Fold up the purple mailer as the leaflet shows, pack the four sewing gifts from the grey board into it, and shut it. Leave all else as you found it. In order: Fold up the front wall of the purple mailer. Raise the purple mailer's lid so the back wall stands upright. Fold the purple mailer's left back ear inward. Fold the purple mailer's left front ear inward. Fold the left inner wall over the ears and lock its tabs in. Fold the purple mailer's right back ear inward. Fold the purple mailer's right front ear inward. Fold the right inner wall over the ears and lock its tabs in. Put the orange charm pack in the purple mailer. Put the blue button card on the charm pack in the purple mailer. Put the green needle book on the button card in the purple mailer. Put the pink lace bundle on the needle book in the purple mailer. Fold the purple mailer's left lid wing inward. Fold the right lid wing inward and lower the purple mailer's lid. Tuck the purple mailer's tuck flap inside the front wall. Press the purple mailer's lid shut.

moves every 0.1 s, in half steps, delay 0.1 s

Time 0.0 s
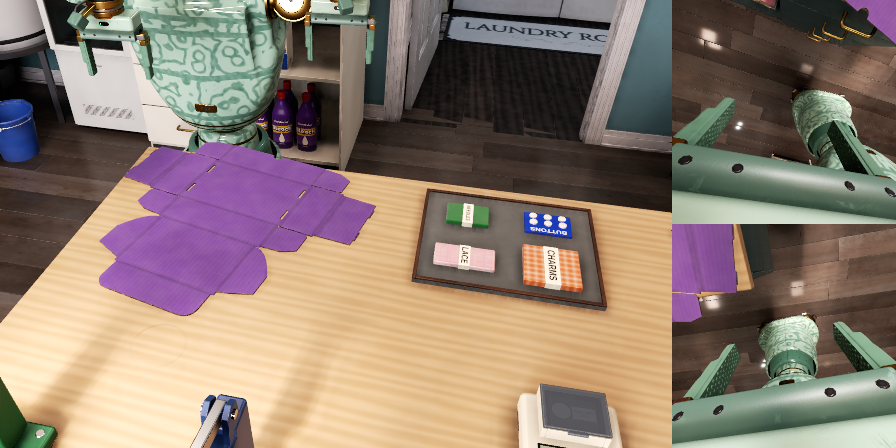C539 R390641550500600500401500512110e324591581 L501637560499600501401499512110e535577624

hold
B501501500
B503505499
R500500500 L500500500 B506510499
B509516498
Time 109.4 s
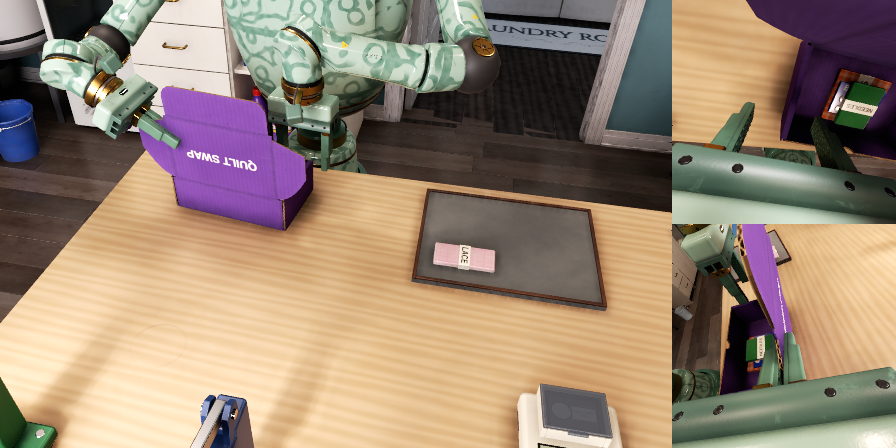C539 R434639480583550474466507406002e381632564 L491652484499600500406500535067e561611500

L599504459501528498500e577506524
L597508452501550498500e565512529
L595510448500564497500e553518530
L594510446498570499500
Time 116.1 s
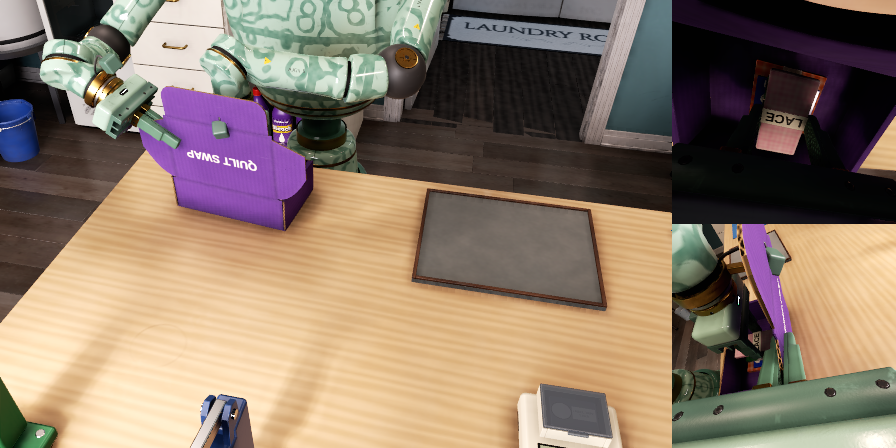C539 R434639480583550474466507406002e381632564 L456665494501600500406501534049e527618505

hold
hold
L500500500
L500500500500500500513
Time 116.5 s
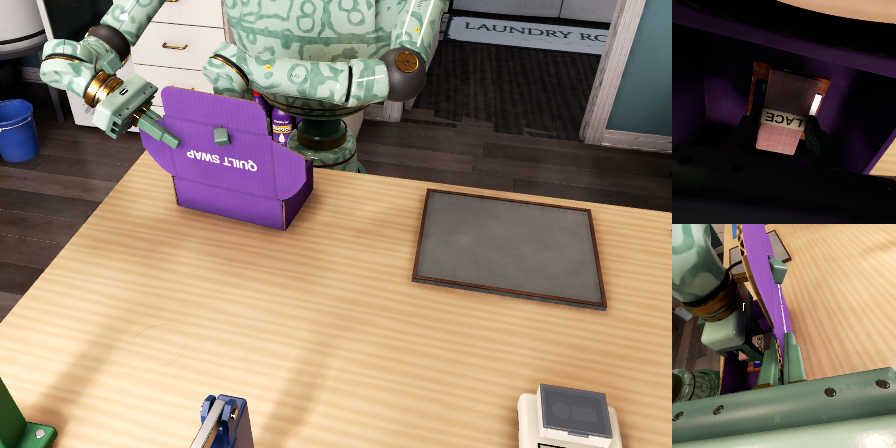C539 R434639480583550474466507406002e381632564 L456666494500600500406500534049e527618505

hold
hold
hold
L503492500
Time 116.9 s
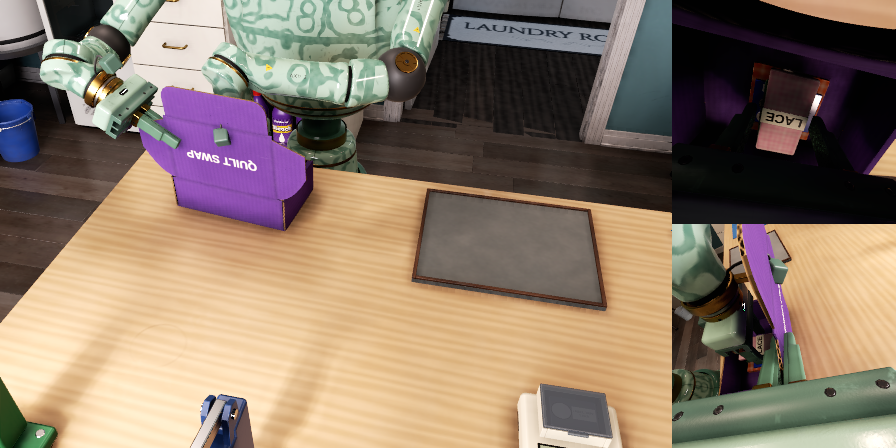C539 R434639480583550474466507406002e381632564 L456666494500600500406500534062e527618506

L511456494
L522420487499502502497e522460471
L535416480498510509500e543466471
L546430477494522516493e566486478
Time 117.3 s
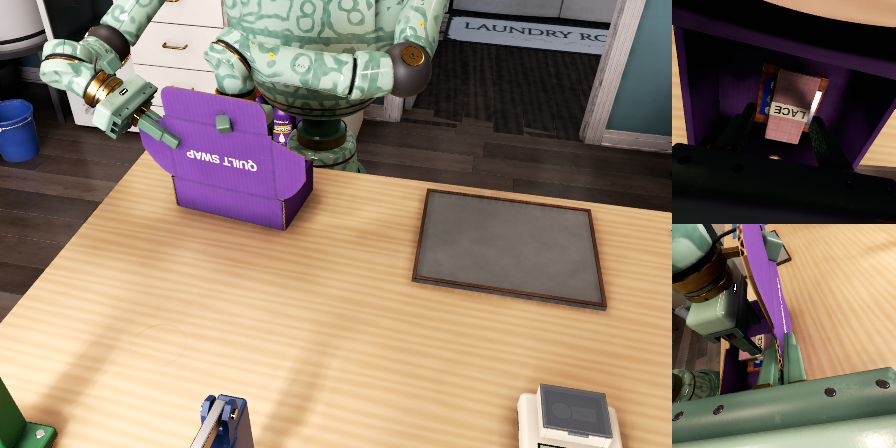C539 R434639480583550474466507406002e381632564 L459655492498600499407499536059e533612501

L559452472491536526500e594524499
L570472468487548536493
L577478466486554541500
L578478467485556542494
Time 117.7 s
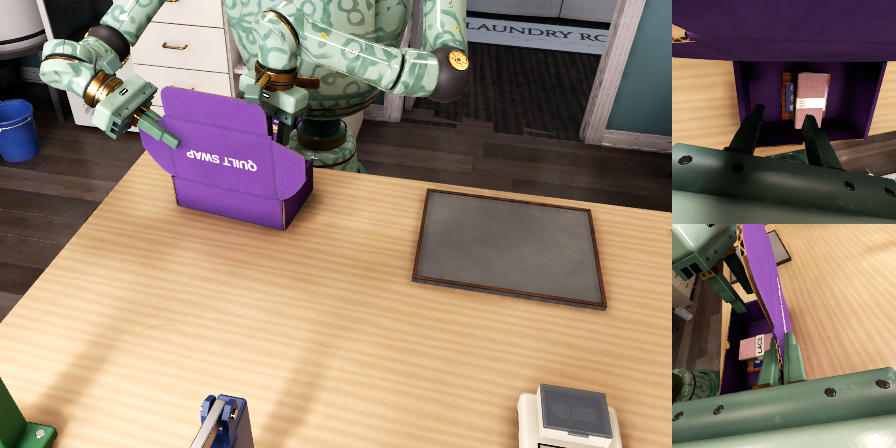C539 R434639480583550474466507406002e380632564 L473645485474597495423483562045e556621504

L577478469483556541500e594552560
L574478469483554541500e575542560
L555482460482554542500e543532545
L532486451482554542500e509522523
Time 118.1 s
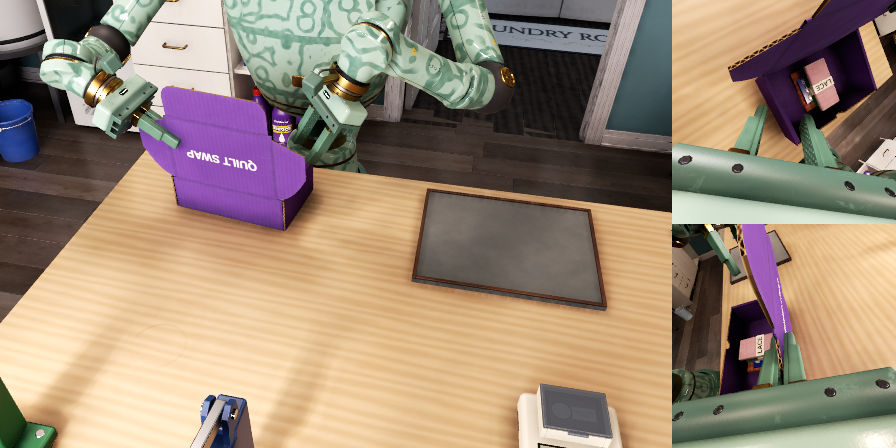C539 R434639480583550474466507406002e381632564 L489640478444583501463474589039e572630516

L514490446483554541500e482510503
L510490445483554541500e466498484
L509490447483554541500e456482468
L506492444485552539500e447464454
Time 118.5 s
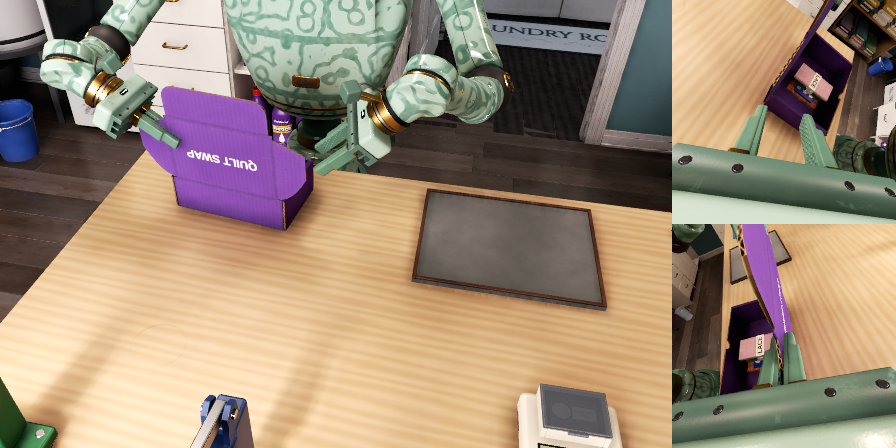C539 R434639480583550474466507406002e381632564 L493638466424562520511482598039e565629513

L484500436489536528500
L459510438494518513500
L432516475496506505500
L419518512
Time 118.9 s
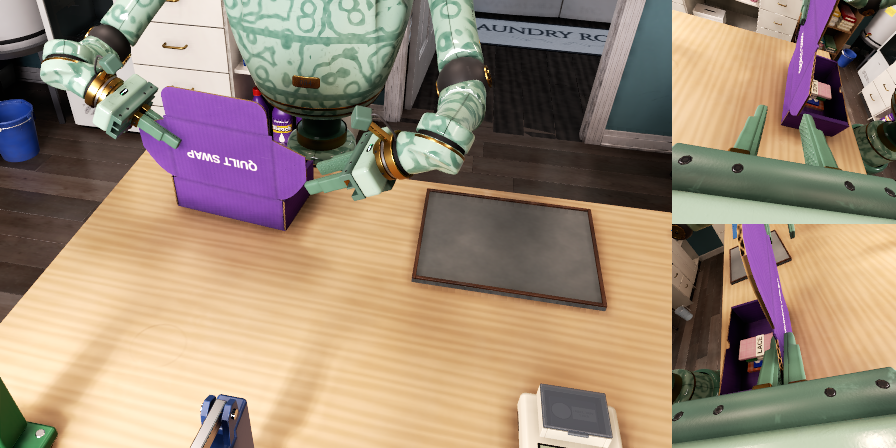C539 R434639480583550474466507406002e381632564 L488638453420549535536492593039e550620503

L446510517
hold
L500502500
hold
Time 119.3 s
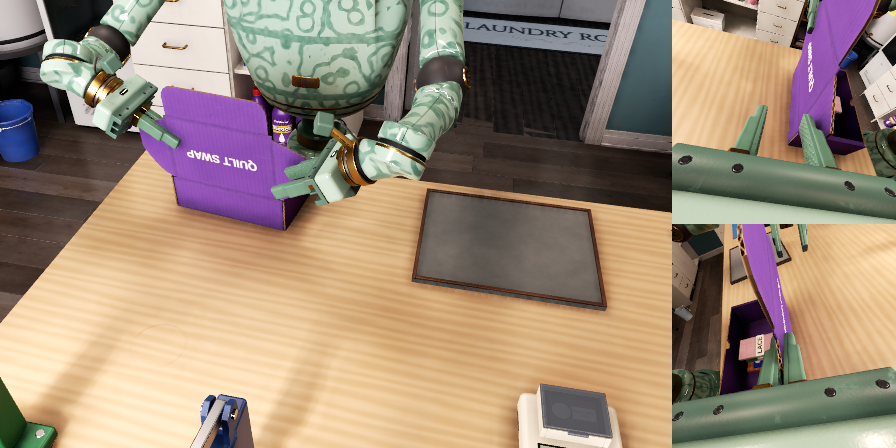C539 R434639480583550474466507406002e381632564 L478641455420549534535493593039e546621504

L502498504
L504498520
L510500535
L506500542
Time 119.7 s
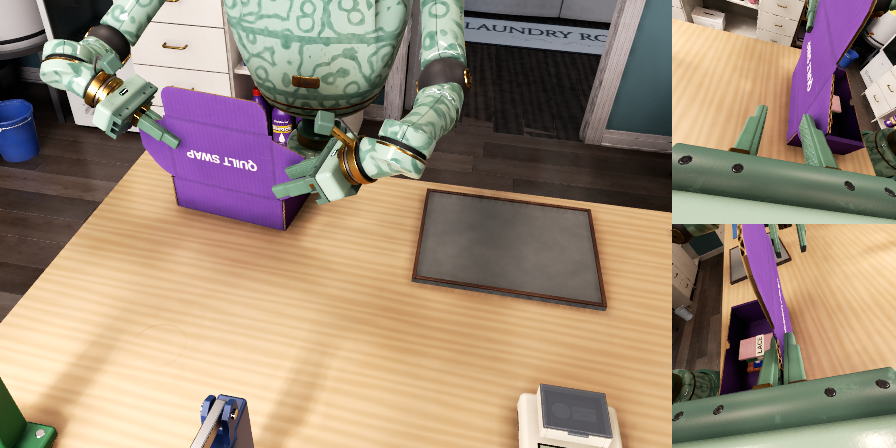C539 R434639480583550474466507406002e381632564 L479641458420550534535493593039e549625507

L499498544
L485498542
L475498539
L467498532
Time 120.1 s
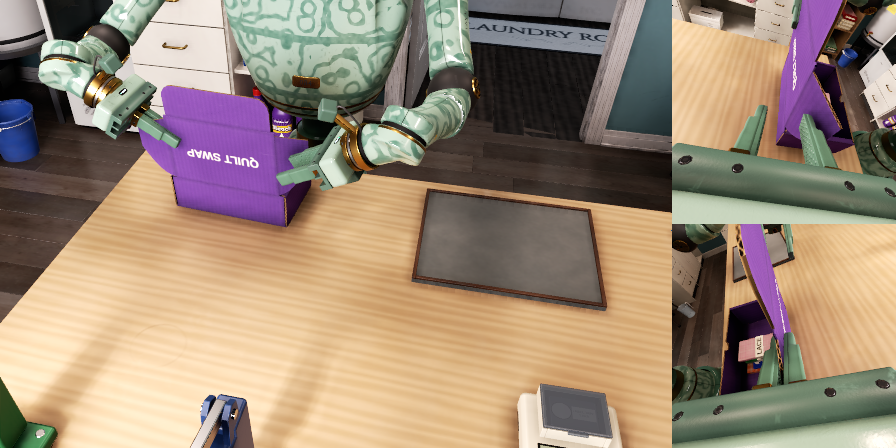C539 R434639481583550476468507405003e380632563 L478640467420550534535493593039e552631512

L461498527
L458500522e469510508
L456500515500500500495e465508507
L464500508
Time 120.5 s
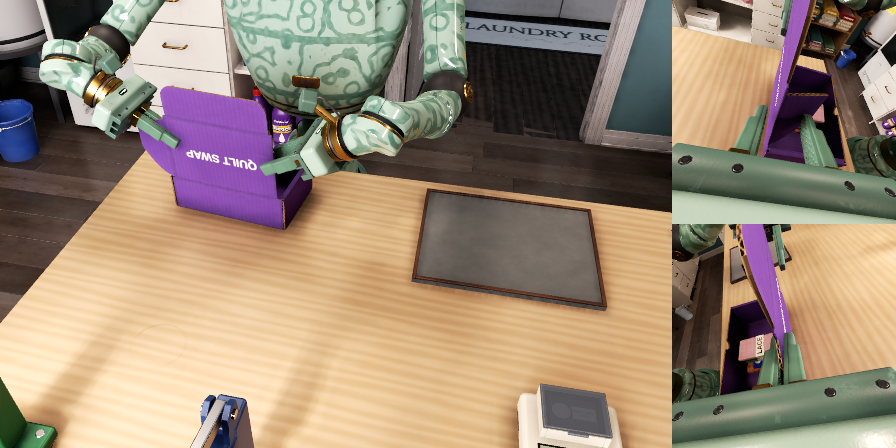C539 R434639480583550474466507406003e380632564 L470640472420550534535493593039e547633514

L473498503500500500485
L486498501
L494500500500500500489
L498500499
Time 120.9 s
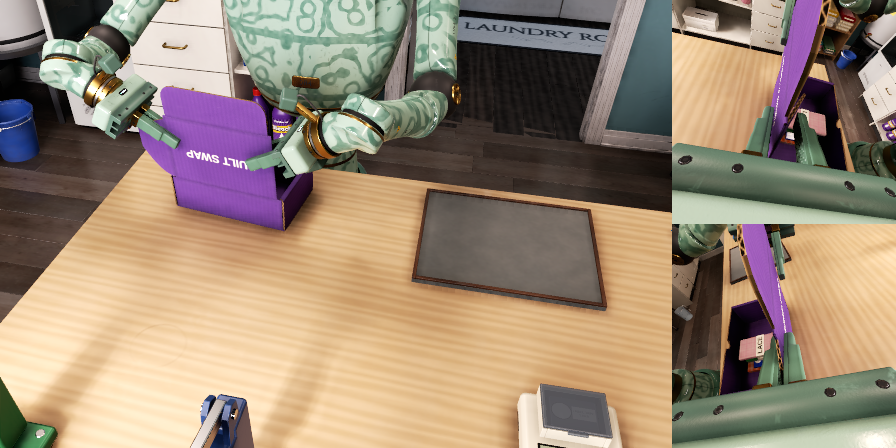C539 R434639480583550474466507406003e380632564 L465640472420550534536493593014e544633513

L498500499
L498500499
hold
hold
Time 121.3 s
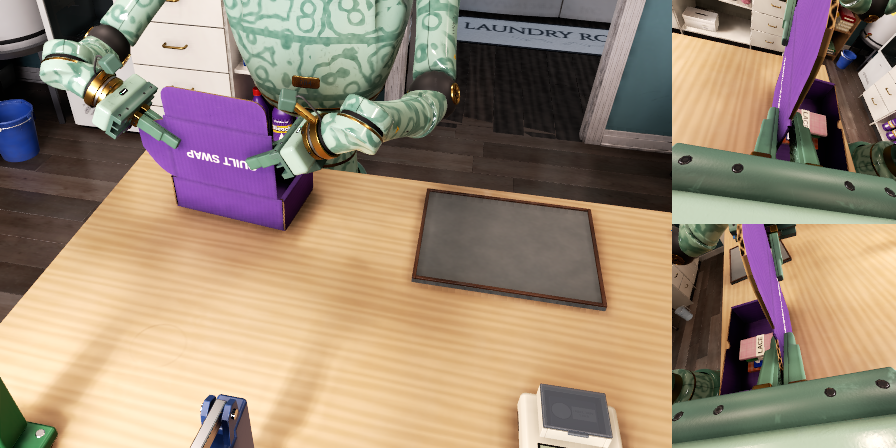C539 R434639480583550474466507406002e381632564 L465640472420550534536493593014e544632513

L500500500500498500486
hold
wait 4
L502498501500500500500
hold
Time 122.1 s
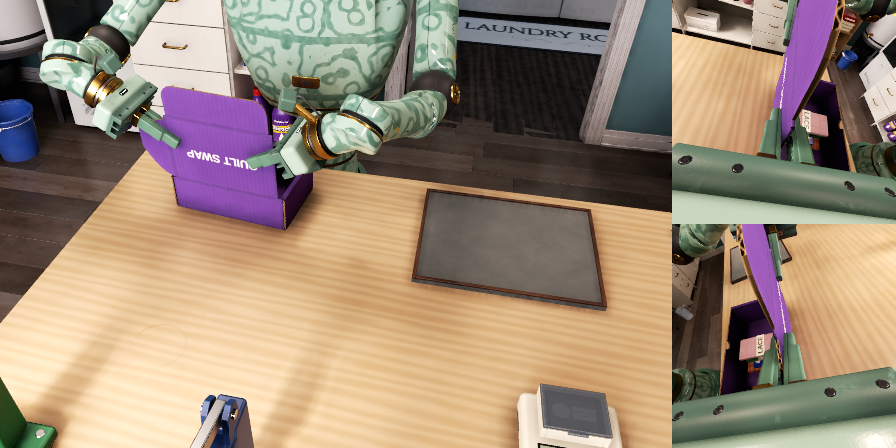C539 R434639480583550474467507406002e381632563 L465640472420550534535493593007e544633513

hold
R500500500500502500522
hold
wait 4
R495498503
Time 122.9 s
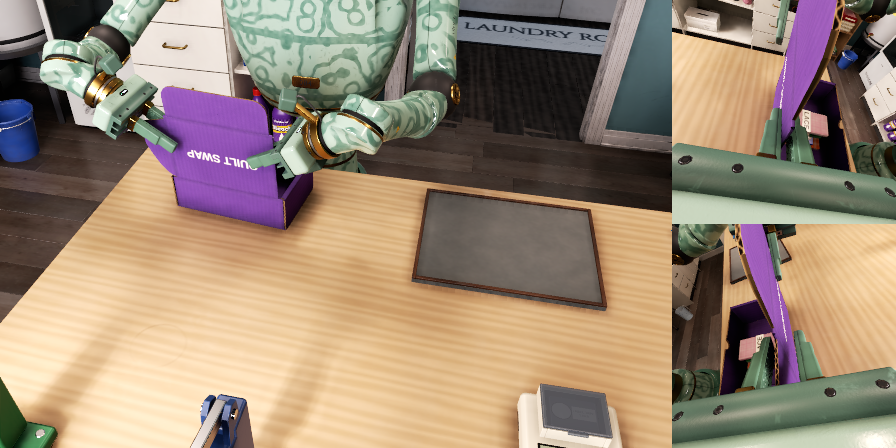C539 R434639480583550474466507406024e381632564 L465640472420550534535493593007e544633513

R462496517e486496519
R426494531e469486536
R409494535500502500500e458478543
R410492531500502500483e462476538
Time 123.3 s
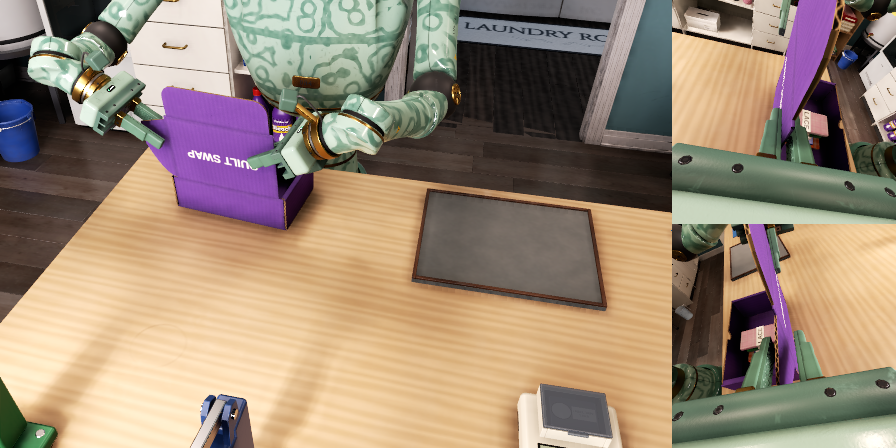C539 R423638485583550473465507406024e374630570 L465640472420550534535493593007e544633513

R431494509
R459496483500500500484
R510498467 L500500500
R553500466
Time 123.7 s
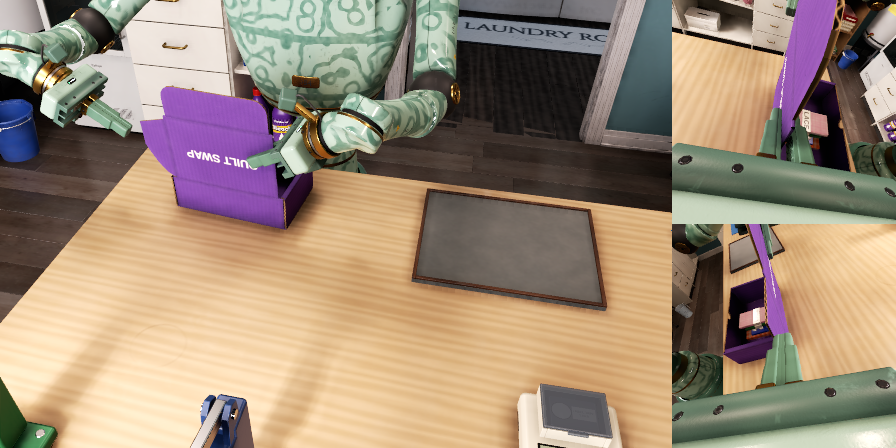C539 R410637484582549472465507407000e373627569 L465640472420550534535493593007e544633513

R551498493
R532496525
R522496535
R526496531
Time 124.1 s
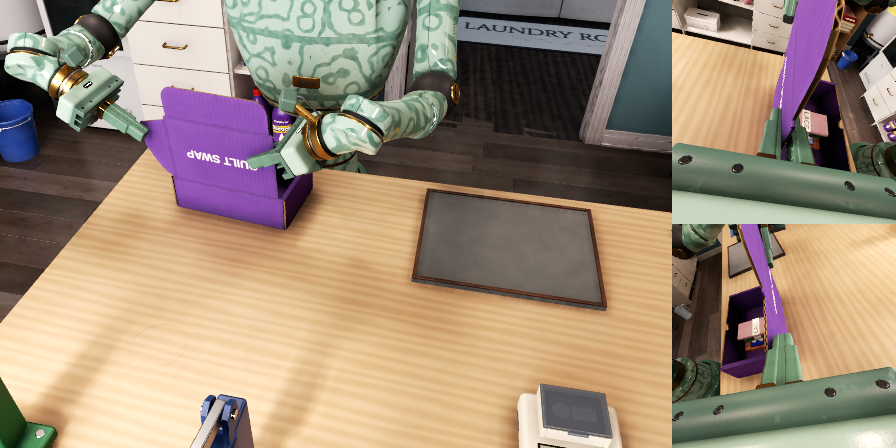C539 R420637485582550472464507407000e374629571 L465640472420550534535493593007e544633513

R534496522
R541498514
R543498505
R540498500497500500500e518516492 L499500504497498500500
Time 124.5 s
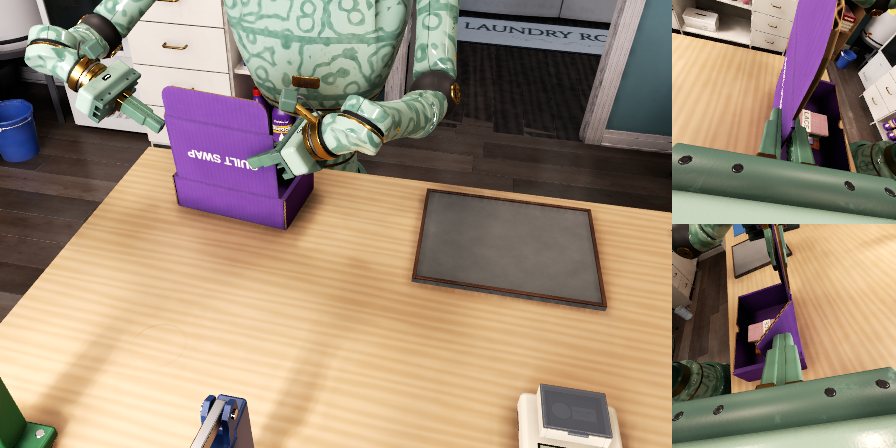C539 R427636489582550472464507407000e375631573 L465640472420550534536493593007e544632513

R529502506485500505500e521522510 L502500510488498505500
R520506520474498509500e518528534 L506500518475500510500
R515508526468498512500e520530544 L506500524468500512500
R512510526467500511500 L505502525467500514500
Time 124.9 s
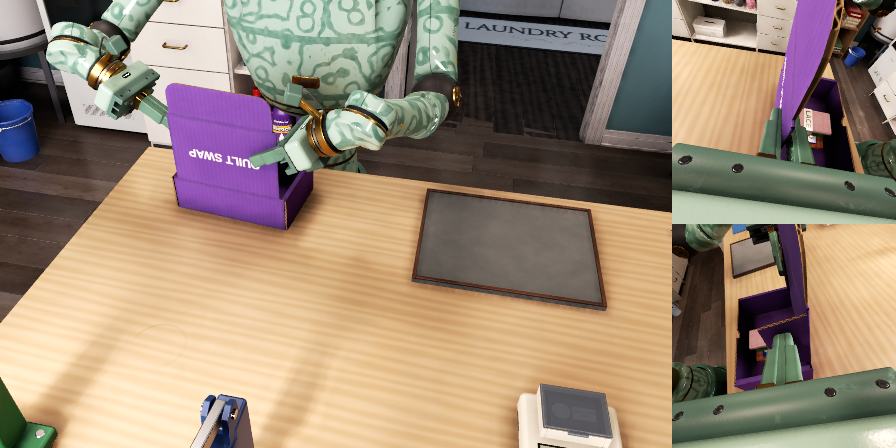C539 R432637491580550466465493407000e379636578 L466640474418550527535507593007e546638519

R512512523467500511500 L505504522467502514500
R511514520467498514500 L505508522467502514500
R511514520467498514500 L505508522467500514500
R510516519467500511500 L505510522467500514500e492536559
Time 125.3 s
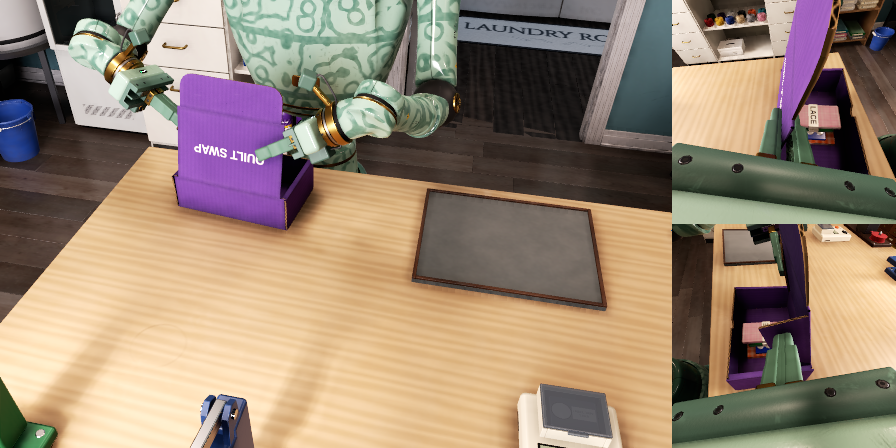C539 R434640496575547454467466412000e385643589 L468641478413548515533533588007e548645530

R510518519467500511500 L505512522467502514500e486534562
R508520518465498512500 L503514521467502514500
R508520515465498512500e562526548 L504516520467500514500
R507522514468500512500e566522546 L504516520467500514500
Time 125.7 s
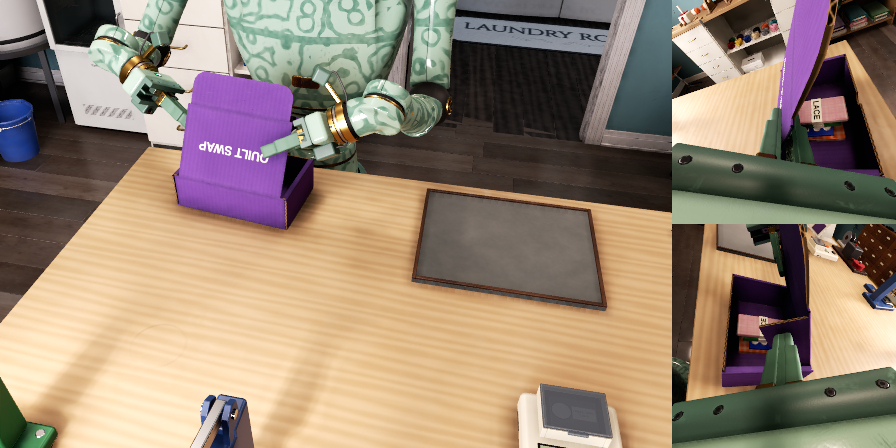C539 R436644501571541442471442424000e397649601 L469644482409541504529558576007e545652543

R506524511468500512500e566518543 L503518518468500512500
R505522510468500512500 L501518517470502511500
R503514505479500509500 L501512511481502507500
hold
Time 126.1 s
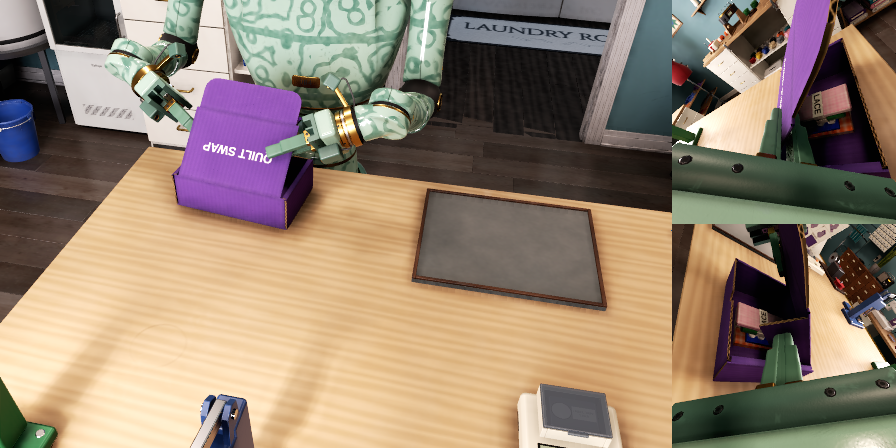C539 R437649504568532434477424439000e408652609 L471647486406532495523576561007e543654553

R501502498 L499504502
hold
R497496500506502500500
R476474506524508500500
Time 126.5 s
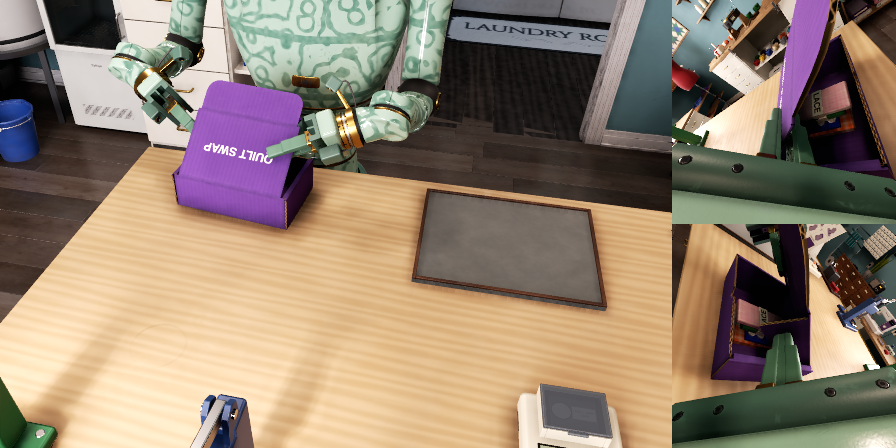C539 R437649504567532433477424440000e408652609 L471647486405532494522577560007e543654553

R458448512541514501500
R471428509554516502500
R499422504559518506500e360426396
R538442499550516506500e404434378
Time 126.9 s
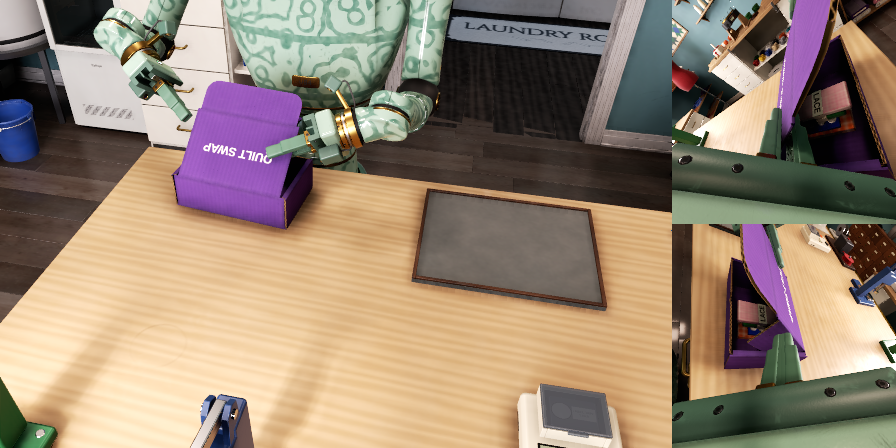C539 R431637505560554441471446421000e381640595 L470647486406533495523577560007e543654553

R573464495540510506500e455450369
R587472493532508506500e488458360
R589476492526508507500e514464364
R593490490515504505500e544486388
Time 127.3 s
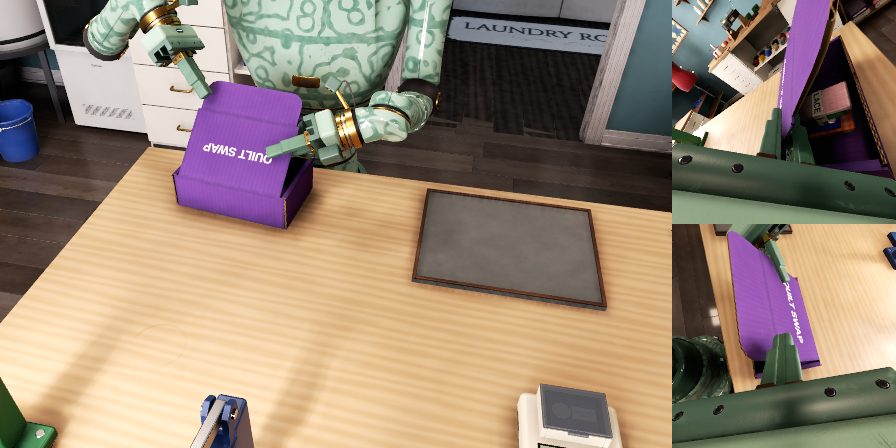C539 R447628504552572455466469411000e377630566 L470647486405532495523577560007e543655553

R594506492502500504500e562512422
R575520504496500505500e558526466
R551530515496500502500e544534501
R541538514494500500500
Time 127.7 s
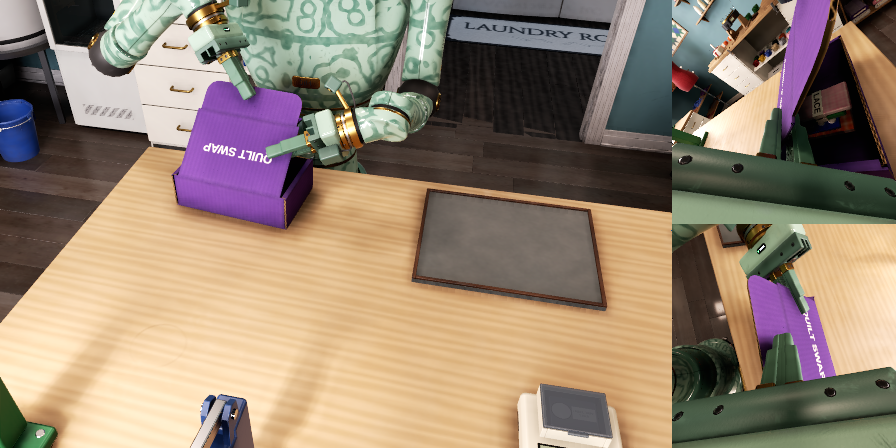C539 R465630504548575456466469411000e389635556 L470647486405532495523577560007e543654553

R539542507490498502500
R535546496482498503500
R528548489472498505500
R516542485465496507500
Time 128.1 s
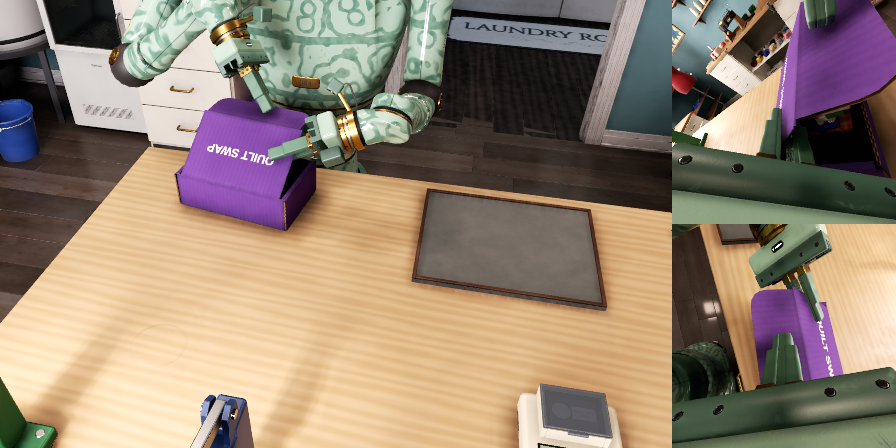C539 R471639504546571447467458415000e396644565 L471648486406533496525578558007e544655553

R504538477467496508500
R496540468469498508500
R492544464474498509500 L493496505505498504500
R491542477 L495502509493500508500
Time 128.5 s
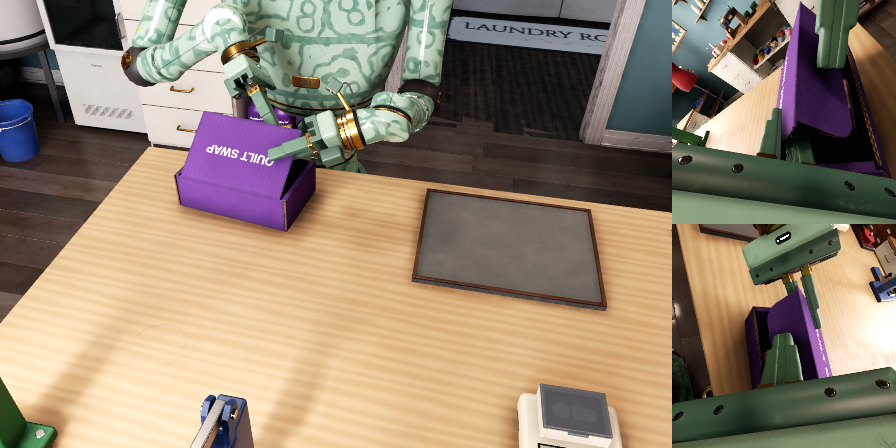C539 R472646499543559432472437428000e394646575 L471648485406533494523578559007e543655553

R495532493496500502500 L500508513482502511500
R499528502 L503512515480502511500
R499526502 L503512515480502511500e487502536
R499520502 L502512513480504511500
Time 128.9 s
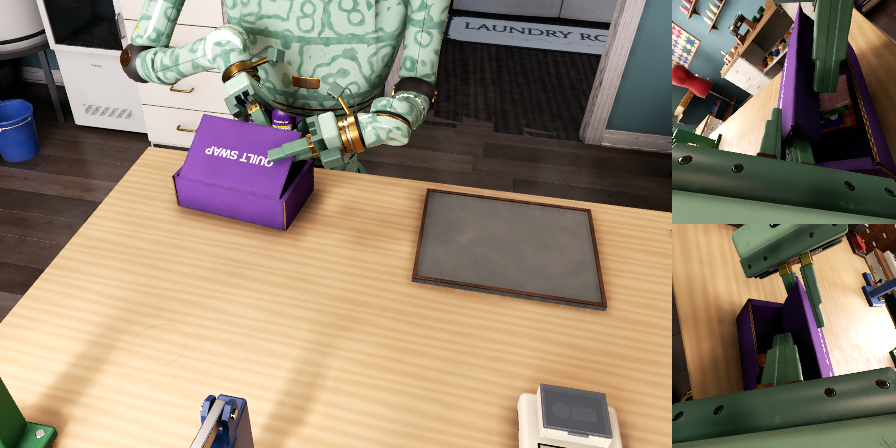C539 R472653498543557430474433430000e393646579 L471650487404526489518586547007e540656561

R500514503 L501512511480504511500e505502522
R502508504 L502514510480502511500e516504519
R503500505 L503514508481502507500e508502518
R502496504 L502514507489500504500e501500514
